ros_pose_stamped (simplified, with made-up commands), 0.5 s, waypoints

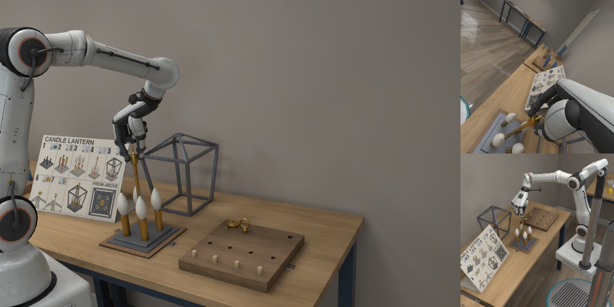R 531 175 259, 0 1 -100, -18 98 1, 0, tips 7 52 176, 37 78 178, 9 64 99, -14 59 88, -31 58 79. Base. Camera -231 -965 680, 69 65 -31, 67 -74 -6
pose: {position: {x: 0.5308, y: 0.1752, z: 0.2589}, orientation: {x: 0.089, y: -0.996, z: -0.003, w: 0.000}}
gripper: {position: 0.0000}
thumb: {thumb_x: 0.0067, thumb_y: 0.0521, thumb_z: 0.1764}
index: {index_x: 0.0374, index_y: 0.0777, index_z: 0.1782}
middle: {middle_x: 0.0095, middle_y: 0.0637, middle_z: 0.0989}
ring: {ring_x: -0.0138, ring_y: 0.0586, ring_z: 0.0880}
little: {little_x: -0.0309, little_y: 0.0577, little_z: 0.0795}
base: {forward: 0.0000, left: 0.0000, turn_left: 0.000}

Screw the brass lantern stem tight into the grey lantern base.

pose: {position: {x: 0.5310, y: 0.1753, z: 0.2589}, orientation: {x: 0.089, y: -0.996, z: -0.003, w: 0.000}}
thumb: {thumb_x: 0.0231, thumb_y: 0.0614, thumb_z: 0.1726}
index: {index_x: 0.0286, index_y: 0.0671, index_z: 0.1731}
middle: {middle_x: 0.0095, middle_y: 0.0636, middle_z: 0.0988}
ring: {ring_x: -0.0138, ring_y: 0.0585, ring_z: 0.0873}
little: {little_x: -0.0303, little_y: 0.0577, little_z: 0.0793}
base: {forward: 0.0001, left: 0.0001, turn_left: 0.000}
